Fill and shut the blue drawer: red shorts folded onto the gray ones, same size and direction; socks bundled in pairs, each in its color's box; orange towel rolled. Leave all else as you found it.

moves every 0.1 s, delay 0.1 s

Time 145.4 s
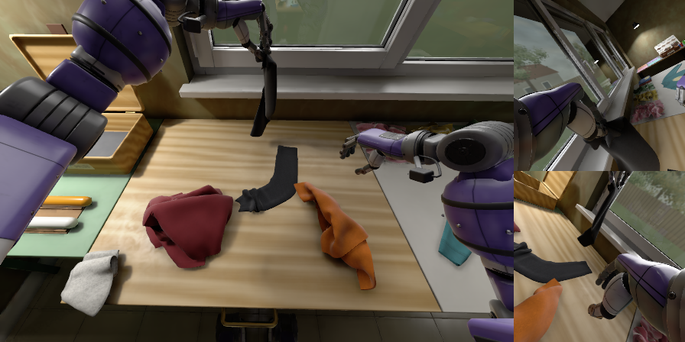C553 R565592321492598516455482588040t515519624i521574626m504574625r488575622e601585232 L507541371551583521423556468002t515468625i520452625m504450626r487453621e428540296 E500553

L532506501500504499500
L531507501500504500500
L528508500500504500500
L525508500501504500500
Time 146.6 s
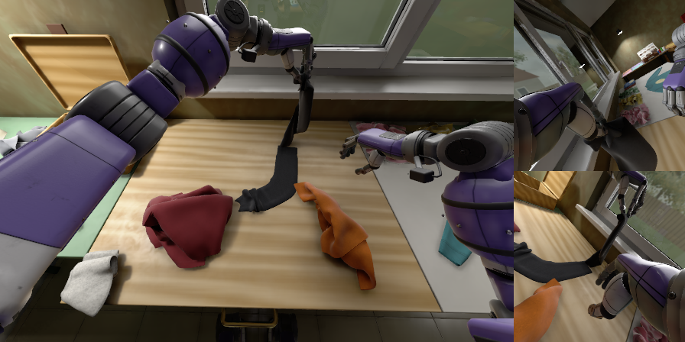C553 R565592321492598516455482588040t515519624i521574626m504574625r488575622e601585232 L533555366551585513418553479002t515467625i520451625m504450626r487453621e448544298 E500553

hold
hold
L501508493499500501500e493502499
L501516484499500503500
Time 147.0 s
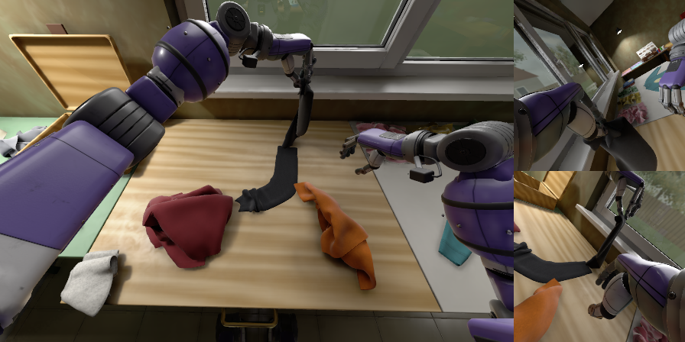C553 R565592321492598516455482588040t515519624i521574626m504574625r488575622e601585232 L533556365551585513417552479002t515467625i520451625m504450626r487453621e447545298 E500553

L499520480499500504500
L498518479499500504500
L498517479499499503500
L497517479498499503500
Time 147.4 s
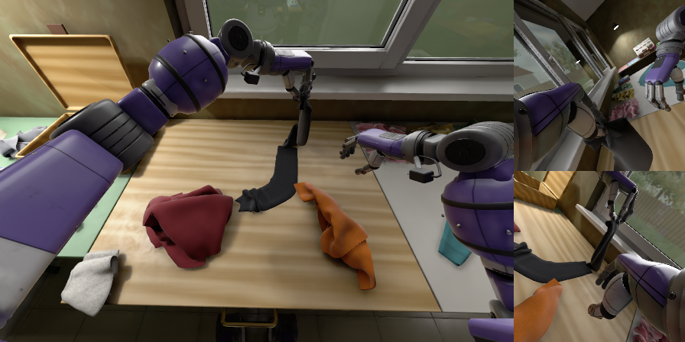C553 R565592321492598516455482588040t515519624i521574626m504574625r488575622e601585232 L533564358546588512415548478002t515467625i520451625m504450626r487453621e440549297 E500553

L496518479498499504500
L496517480499499504500
L495517480498498505500
L493518480498497505500e483499496
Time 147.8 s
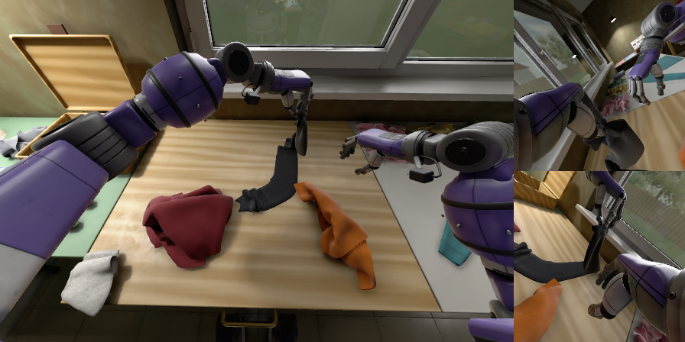C553 R565592321492598516455482588040t515519624i521574626m504574625r488575622e601585232 L531572348541590512413543475002t515468625i520451625m504450626r487453621e432552294 E500553

L492518480498497505500
L491517481498498505500
L491517482498497505500
L491517482498497504500
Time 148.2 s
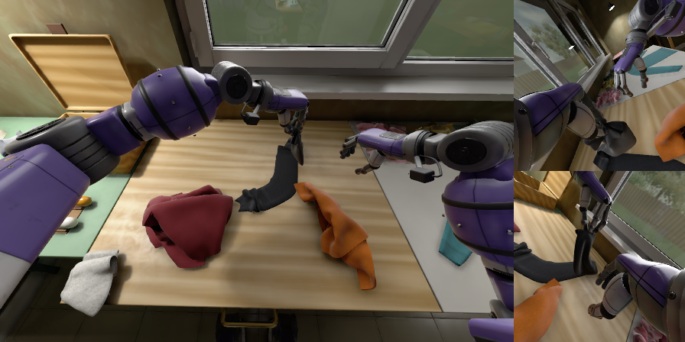C553 R565592321492598516455482588040t515519624i521574626m504574625r488575622e601585232 L527580340533594511411535470002t515468625i520451625m504450626r487453621e425552292 E500553

L490518483498497504500
L489518484498498504500
L488519485499498504500
L486518486499497504500
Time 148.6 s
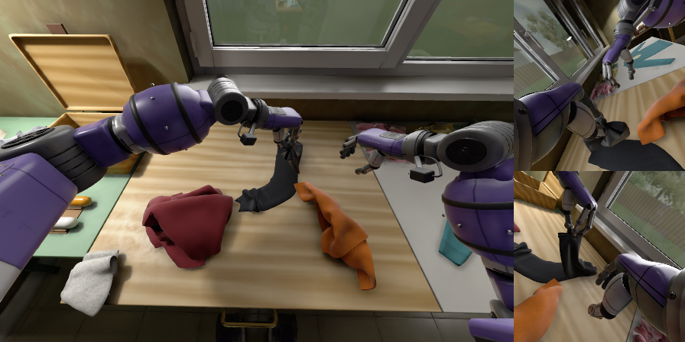C553 R565592321492598516455482588040t515519624i521574626m504574625r488575622e601585232 L522587332527596510411529465002t515468625i520452625m504450626r487453621e420554289 E500553

L485518485498497504500
L485518486498497504500
L486519487498497504500
L486519487498498504500e488503491
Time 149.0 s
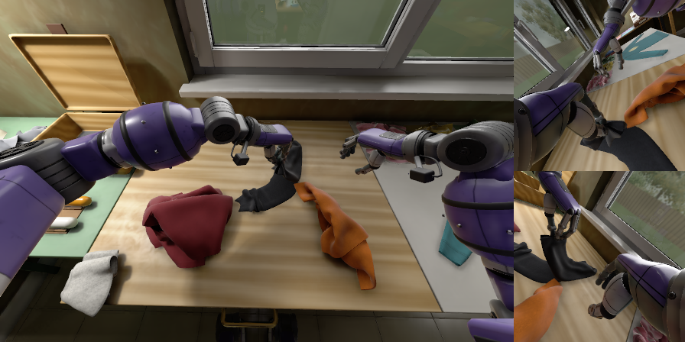C553 R565592321492598516455482588040t515519624i521574626m504574625r488575622e601585232 L516595326521597509411523460002t515468625i520452625m504450626r487453621e415557285 E500553

L485519487498498504500e489503491
L486518488498497504500e490505491
L485520488498497504500e490507490
L486519489498498504500e491506491
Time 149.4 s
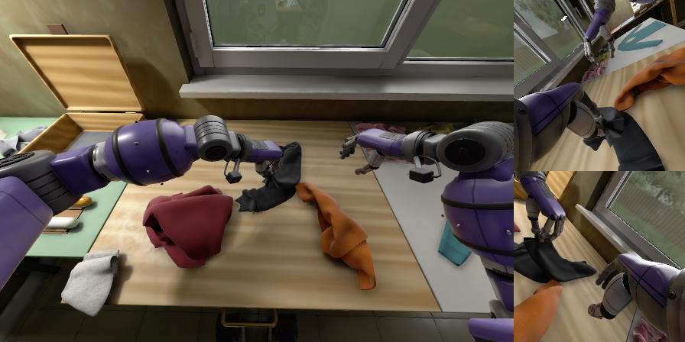C553 R565592321492598516455482588040t515519624i521574626m504574625r488575622e601585232 L509604320515599507412517456002t515468625i520452625m504450626r487453621e410560282 E500553

L486520489498498504500e492505491
L486521490498498504500e492505491
L485521490498497504500e492506491
L486520490498497504500
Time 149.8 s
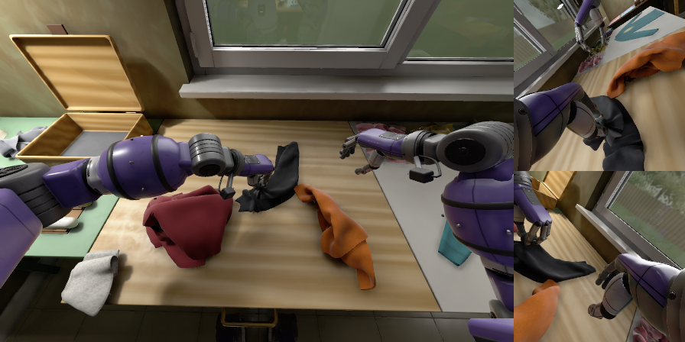C553 R565592321492598516455482588040t515519624i521574626m504574625r488575622e601585232 L502613316509599505413510453002t514468625i520452625m504450626r487453621e406562277 E500553

L488516492498498503500
L492511495499499502500
L496506497
hold
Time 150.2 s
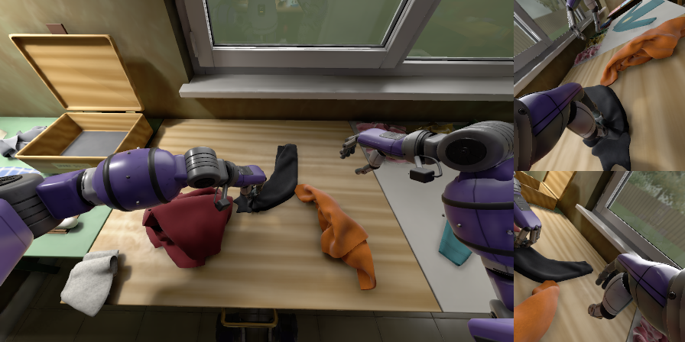C553 R565592321492598516455482588040t515519624i521574626m504574625r488575622e601585232 L497620312505600503414506450002t514468625i520452625m504450626r487453621e404564274 E500553

hold
hold
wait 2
L498503499500503500500
L495505498499506501500
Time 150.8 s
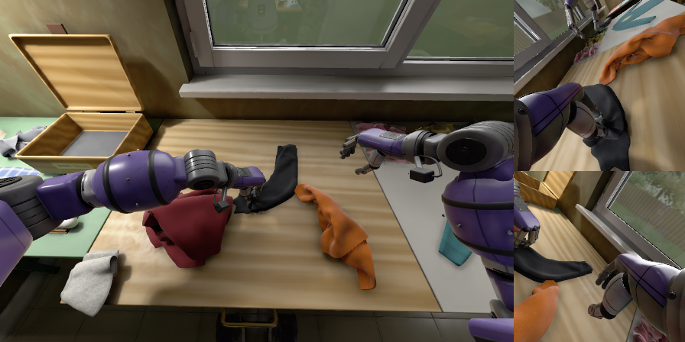C553 R565592321492598516455482588040t515519624i521574626m504574625r488575622e601585232 L497620312504600503414505450002t514468625i520452625m504450626r487453621e404564274 E500553

L493505497499506501500
L494505497499506501500
L497503498
L499501500500501500500
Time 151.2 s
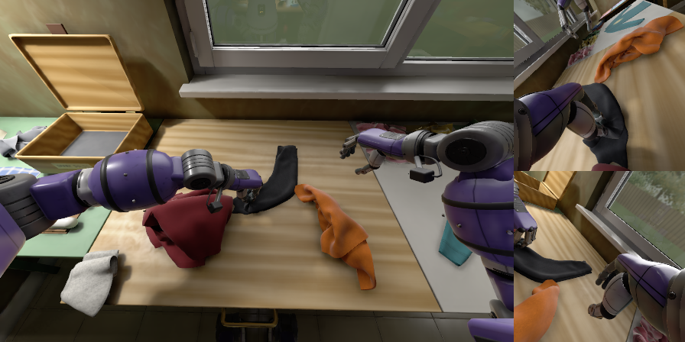C553 R565592321492598516455482588040t515519624i521574626m504574625r488575622e601585232 L494623311503600501410504457002t515468625i520452625m504450626r487453621e402563274 E500553

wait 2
Lt502479494m500505498
Lt501489496i501499500m500496499r499492502
Lt501507499i501479503m500483501r499480502
Lt500519499i500469501m500472501r499472501
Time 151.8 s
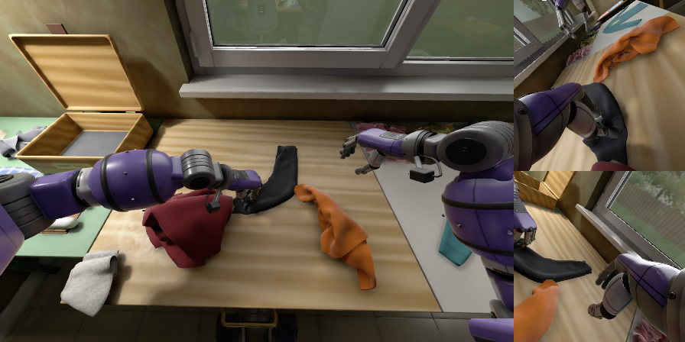C553 R565592321492598516455482588040t515519624i521574626m504574625r488575622e601585232 L494623311503600501409504458002t515468625i521451625m504449626r487451622e402562274 E500553

Lt500523500i500469499m500474500r500475499
Lt500514500i500483497r502486499
Lr501493499
hold
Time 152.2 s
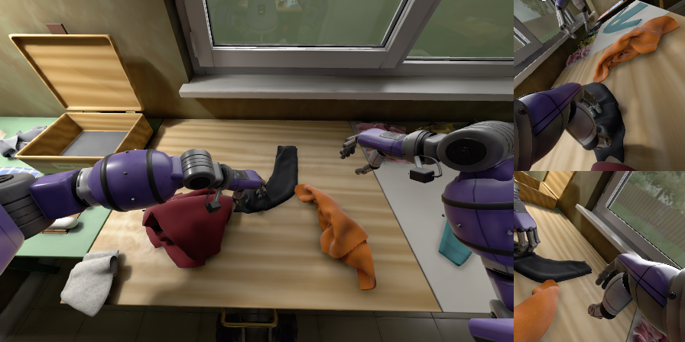C553 R565592321492598516455482588040t515519624i521574626m504574625r488575622e601585232 L494623311503600501409504458053t515487625i521419626m504419626r487421622e402562274 E500553

hold
Lr500499500
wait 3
L499503499501501499500
L497507498
L496509498501500498500
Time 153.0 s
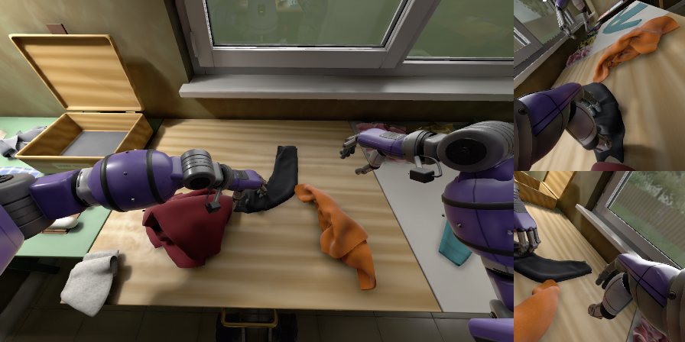C553 R565592321492598516455482588040t515519624i521574626m504574625r488575622e601585232 L494623311504600502409504459055t515488625i521418626m504418626r487418622e402563273 E500553

L497508498
L498505499500500499500
hold
Lm500501500
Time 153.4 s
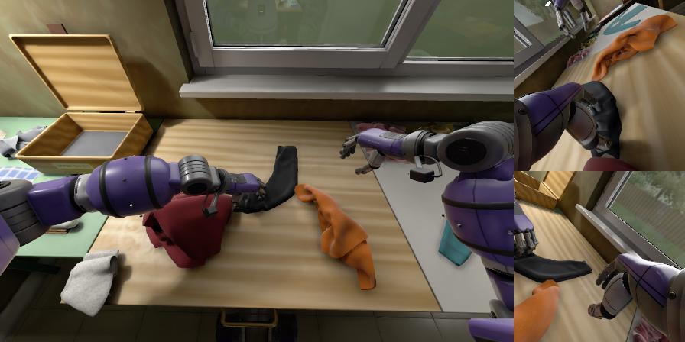C553 R565592321492598516455482588040t515519624i521574626m504574625r488575622e601585232 L493626310506600503409507459055t515488625i521418626m504417626r487418622e401564272 E500553

L499503500500500500500
Li500501499m501501499
hold
L500503499
Lm500501500
hold
Lt500502499
Lt500496500i500505501m500505501r500505500
Lt500495500
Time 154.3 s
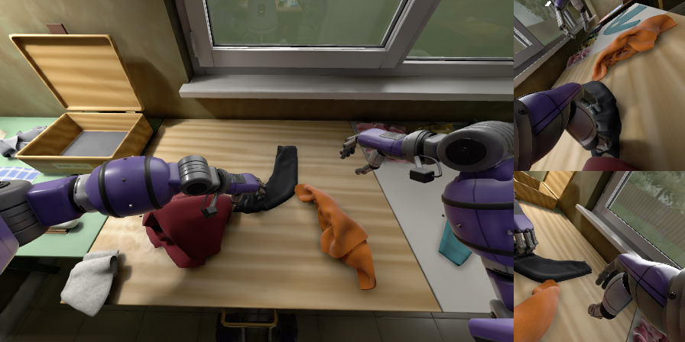C553 R565592321492598516455482588040t515519624i521574626m504574625r488575622e601585232 L493626310506600503409507459054t515488624i521419625m504419625r487418622e400564271 E500553

Li500505500m500505500r500505500
Lt500495500i500505500m500506500r500505500
Lt500496500i500505500r500505500
Lt500496500i500505500m500505500r500505500
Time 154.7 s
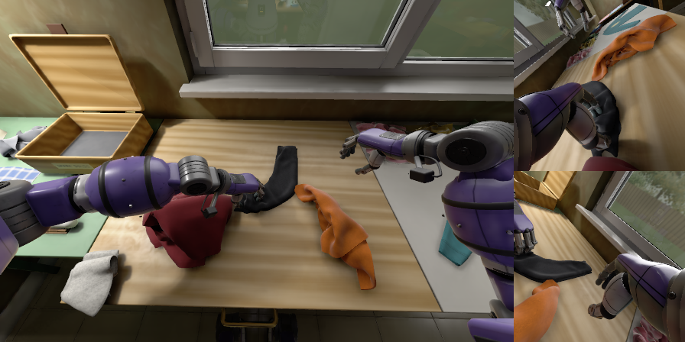C553 R565592321492598516455482588040t515519624i521574626m504574625r488575622e601585232 L493626310506600503409507459043t515484624i521425625m504426626r487425622e400564271 E500553

Lt500496500i500506500m500506500r500505500
Lt500495500i500505500m500505500r500505500
Li500506500m499505500r500505500
Lt500495500i500506500m499506500r500505500
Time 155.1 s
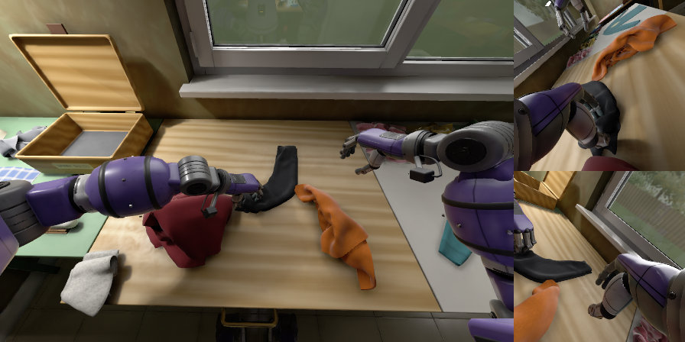C553 R565592321492598516455482588040t515519624i521574626m504574625r488575622e601585232 L493626310506600503409507459034t515480624i521430626m504432626r487432622e400564271 E500553

Lt501495500i500506500m500506500r500505500
Lt501495500i500507500m500506500r500505500
Lt500495500i500507500m500506500r500505500
Lt500495500i500507499m500506499r500506500
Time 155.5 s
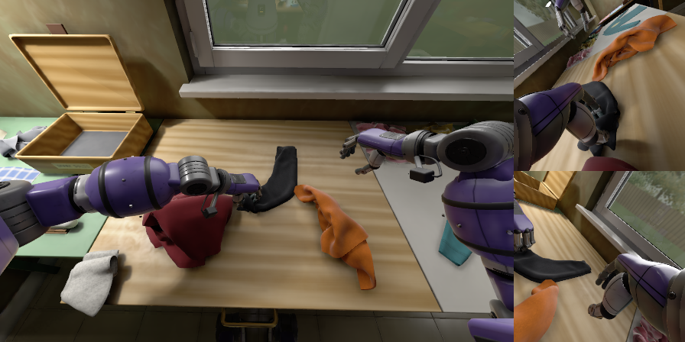C553 R565592321492598516455482588040t515519624i521574626m504574625r488575622e601585232 L493626310507600503409507459022t515475624i521437626m504439626r487439622e400564271 E500553

Lt500495500i500508499m500506499r500506500
Lt500494500i500507500m500506500r500506500
Lt500494500i500506500r500506500
Lt500494500i500507499m500505500r500506500
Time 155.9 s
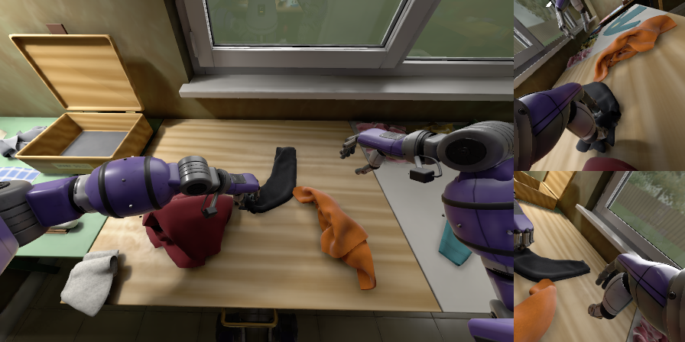C553 R565592321492598516455482588040t515519624i521574626m504574625r488575622e601585232 L493626310507600503409508459009t515469625i521444626m504446626r487446622e400564271 E500553

Lt500494500i500508498m500506500r500506500
Lt500493499
Lt500495499i500503499m500502499
Lt501489497i499506498m501503498
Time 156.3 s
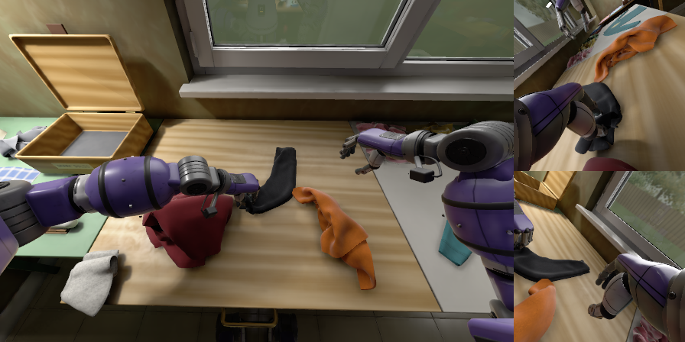C553 R565592321492598516455482588040t515519624i521574626m504574625r488575622e601585232 L493625310507600503409508459003t515468626i521449626m503450626r487453622e400564271 E500553

Lt501483495i499509497m501505497
L499503500t502480494i499511496m501506497
hold
hold
Li498511496m500507497
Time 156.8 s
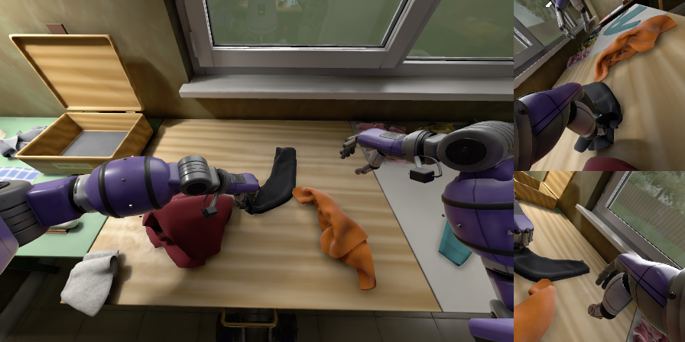C553 R565592321492598516455482588040t515519624i521574626m504574625r488575622e601585232 L493626310507600503409507459001t515466625i522450626m504450626r487453622e400564271 E500553

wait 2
L500499500499500502500
L500495500498499505500
L502491501496499507500
L504488502496499508500
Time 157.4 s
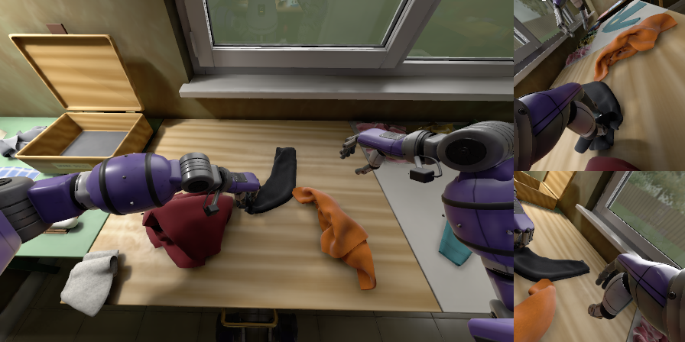C553 R565592321492598516455482588040t515519624i521574626m504574625r488575622e601585232 L493624310502600501409502458001t515466625i522450626m504450626r487453622e401563272 E500553

L504488502496499508500
L504490502496499508500
L505493503496499508500t502480493
L506494504496499508500
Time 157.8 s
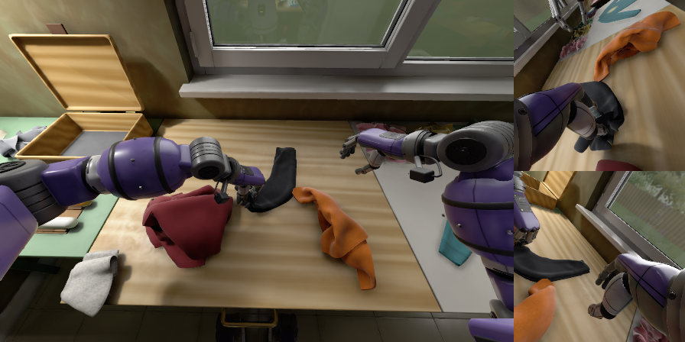C553 R565592321492598516455482588040t515519624i521574626m504574625r488575622e601585232 L494619311490599495410489457001t515466625i522450626m504450626r487453622e406560279 E500553

L507494504496499508500
L508495504496499508500
L509496504496499508500e522491516
L509497504496499508500
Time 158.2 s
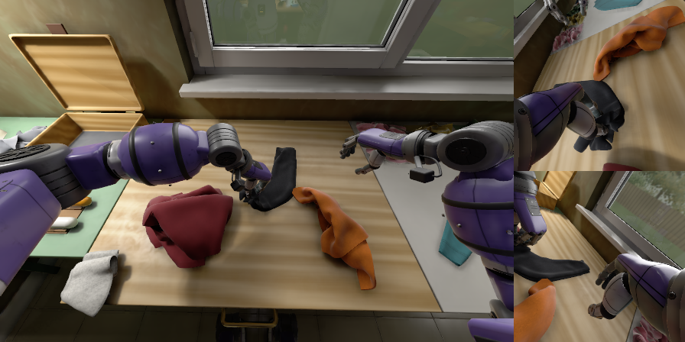C553 R565592321492598516455482588040t515519624i521574626m504574625r488575622e601585232 L497617312478597488413475457001t515466625i522450626m504450626r487453622e414558285 E500553

L508498504497499507500
L506499503498499505500
L503499502
hold
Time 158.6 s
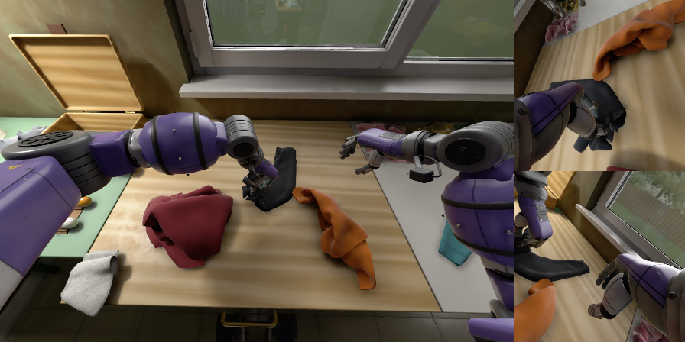C553 R565592321492598516455482588040t515519624i521574626m504574625r488575622e601585232 L500616313470594484417466457001t515466625i522450626m504450626r487453622e422555290 E500553

L500500500
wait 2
L503501502499500502500
L506501505497499504500
L508501507496498507500
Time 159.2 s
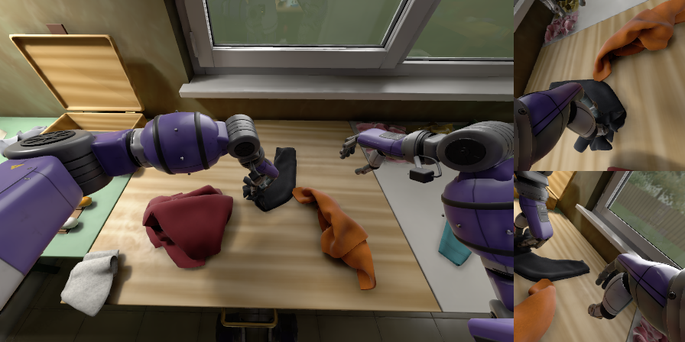C553 R565592321492598516455482588040t515519624i521574626m504574625r488575622e601585232 L500616314469594484417465457001t515466625i522450625m504450626r487453622e424555291 E500553

R500500500 L510502508496498508500
L511503508496498508500
L510503507496497508500
L510503507496497508500
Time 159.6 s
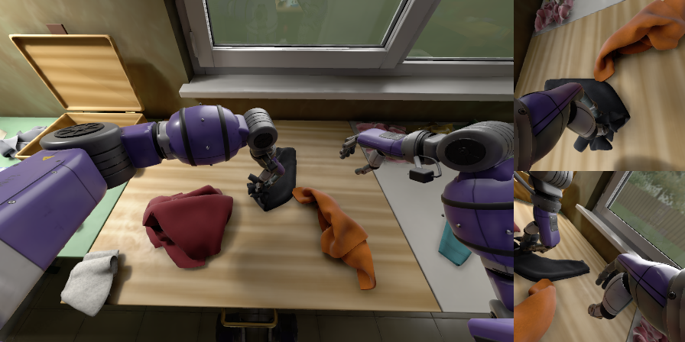C553 R565592321492598516455482588040t515519624i521574626m504574625r488575622e601585232 L504617317459588477423453457001t515466625i522450625m504450626r487453622e434554294 E500553

L510505507496497507500
L510507507496496507500
L509508506496496507500
L508508505496497506500
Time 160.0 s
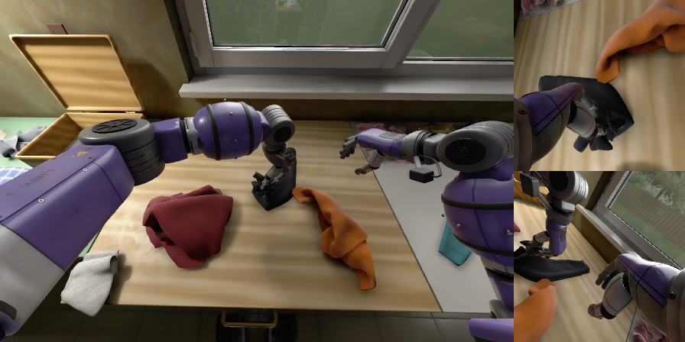C553 R565592321492598516455482588040t515519624i521574626m504574625r488575622e601585232 L508619319451581469431442457001t515466625i522450625m504450626r487453622e447554296 E500553

L506506504498498504500
L503503502499499502500
hold
hold
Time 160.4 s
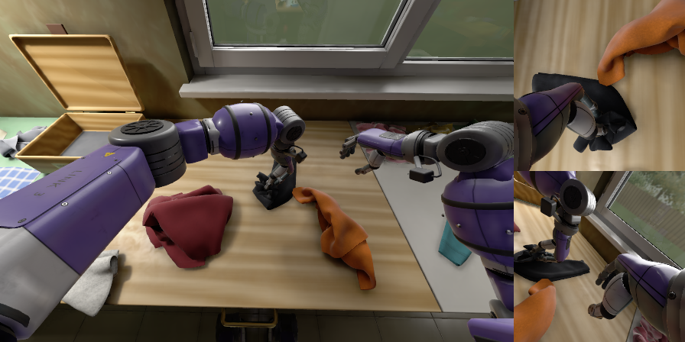C553 R565592321492598516455482588040t515519624i521574626m504574625r488575622e601585232 L510621321447577464437436457001t515466625i522450625m504450626r487453622e455555295 E500553

hold
L500499500t501483494i499508497m501504498r500498500
L500498500t501493497i500494501m500495499r500489501
L500497500t500505499i499485501m500484500r499478502
L500497500t500510499i500482500m500487500r500481500
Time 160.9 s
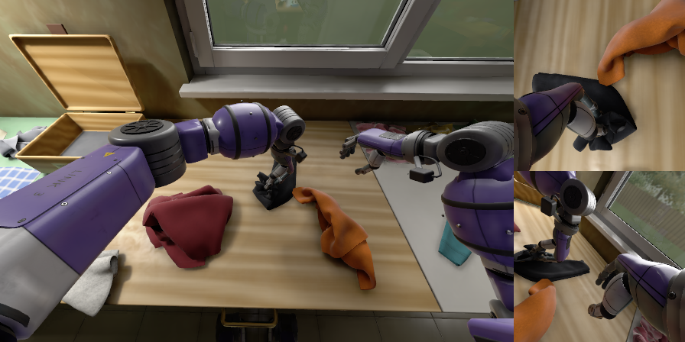C553 R565592321492598516455482588040t515519624i521574626m504574625r488575622e601585232 L510621321447577464437436457002t515466625i522450626m504449626r487449622e455555296 E500553

L500497500t500512500i499484499m500487499
L500497500t500506500i500492499m500493500r501496498
L500498500
hold
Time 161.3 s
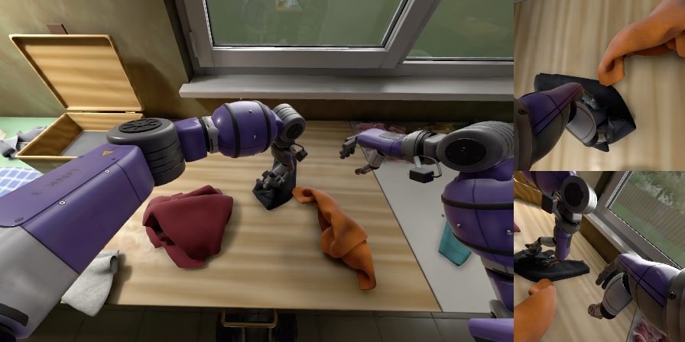C553 R565592321492598516455482588040t515519624i521574626m504574625r488575622e601585232 L510620321447577464437436457030t515476624i521430626m504432625r487431622e455554296 E500553

hold
hold
L504491503501499499500t500503500i500497500m500497500r500497500
L508483506502498498500t500507500i500493500m500492500r500493500
L509479506503498496500t500507500
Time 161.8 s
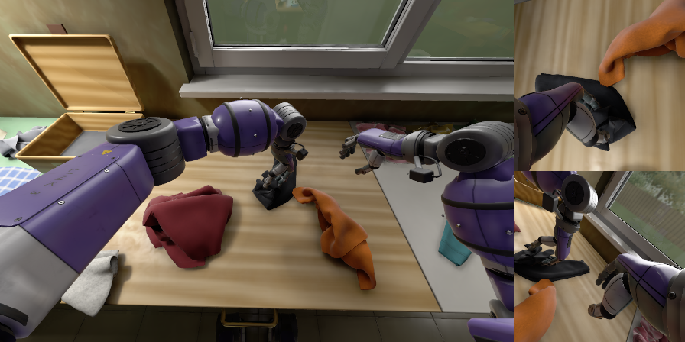C553 R565592321492598516455482588040t515519624i521574626m504574625r488575622e601585232 L511618321448577464436436456032t515476624i521430625m504430626r488429621e455553296 E500553

L507479505504497495500
L503483503506496494500e485490503
L500488500507495493500
L498490499507494492500
